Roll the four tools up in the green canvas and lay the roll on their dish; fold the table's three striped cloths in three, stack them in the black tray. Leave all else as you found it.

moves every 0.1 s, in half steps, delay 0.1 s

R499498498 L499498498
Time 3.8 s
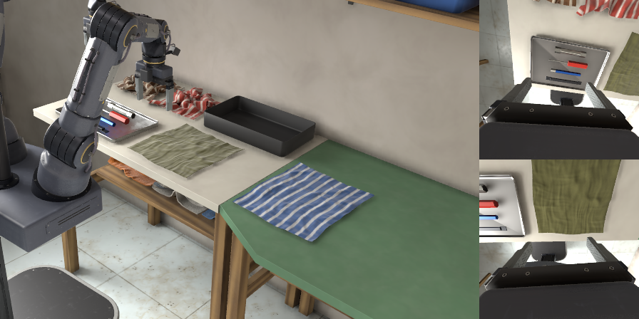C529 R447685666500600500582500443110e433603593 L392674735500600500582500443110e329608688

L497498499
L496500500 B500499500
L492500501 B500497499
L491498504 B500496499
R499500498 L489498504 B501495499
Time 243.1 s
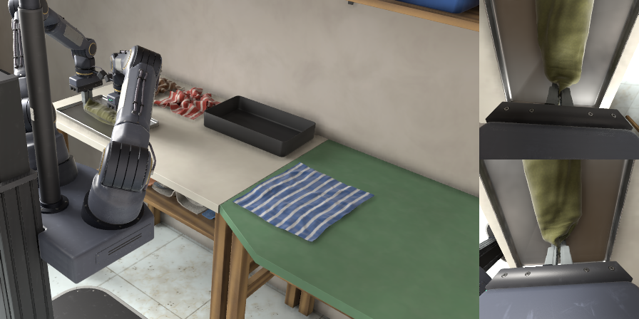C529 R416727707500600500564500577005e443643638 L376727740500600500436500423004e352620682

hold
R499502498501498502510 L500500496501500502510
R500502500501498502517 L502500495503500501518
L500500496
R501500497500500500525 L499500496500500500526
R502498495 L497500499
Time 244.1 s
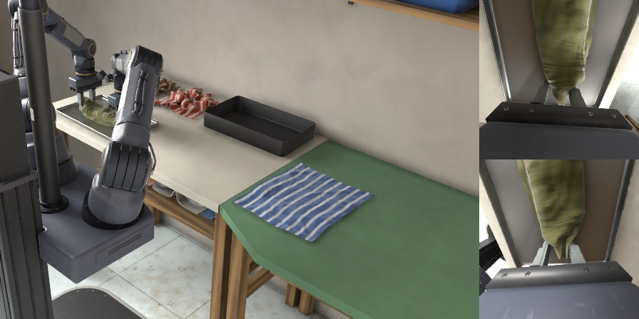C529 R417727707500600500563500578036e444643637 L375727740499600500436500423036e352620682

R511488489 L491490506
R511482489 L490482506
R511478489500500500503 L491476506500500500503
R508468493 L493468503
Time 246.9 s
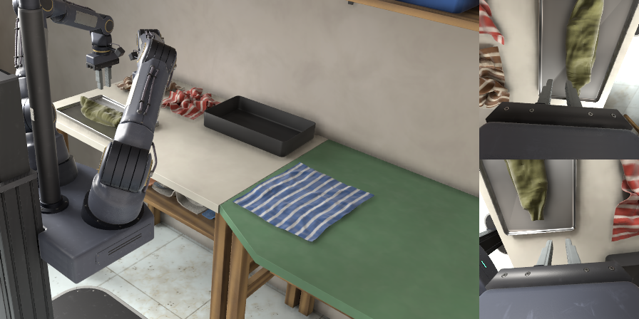C529 R439706710500600500564500577025e454637633 L394706744501600500437500422025e358617680

R559498519502498499497 L570496502500500500496
R552498516 L556496501
R542498513500500500500 L546498501
R532498509 L534498499
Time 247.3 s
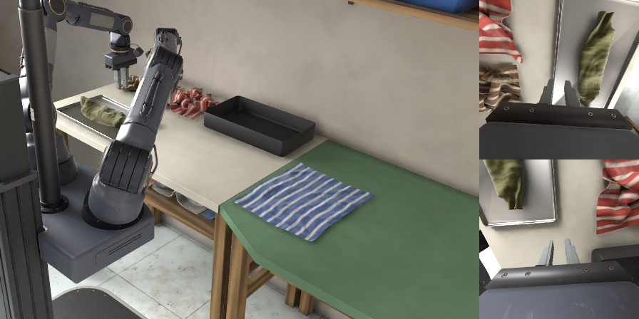C529 R452706715500600501563500578022e458643636 L409706745500600500437500422021e365620684

R519500505 L523498499
R509498501 L512498497
hold
L501498497
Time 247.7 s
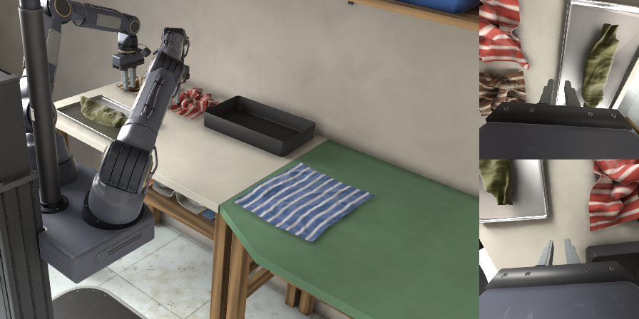C529 R457706716500600500563500578022e458647638 L414706745500600500437500422021e369622685

hold
B501500500
B510500500
B524500500
B539500500
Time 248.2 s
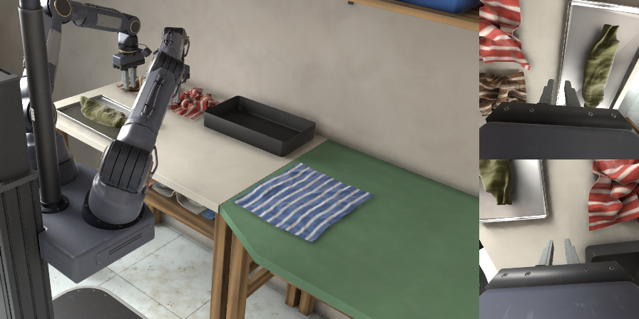C529 R457705717500600500563500577022e459647639 L415705745501600500437501422021e369622686

B545500499
B542500499
B528500499
B513500500
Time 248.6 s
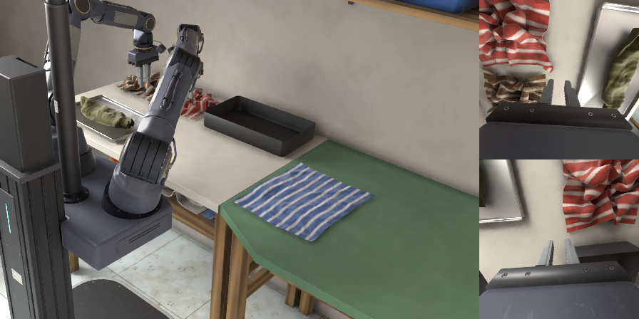C529 R469707731500600500563500577022e470647652 L427706760500600500437500422021e381622700

hold
hold
hold
hold
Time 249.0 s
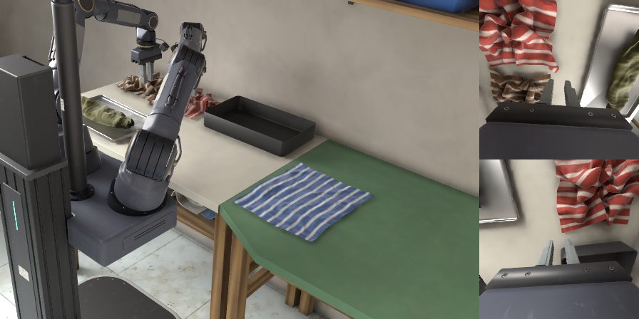C529 R470705733500600500563500577022e472646654 L428705761501600500437501422021e382621702

hold
hold
hold
R501502497 L501502497500494500500
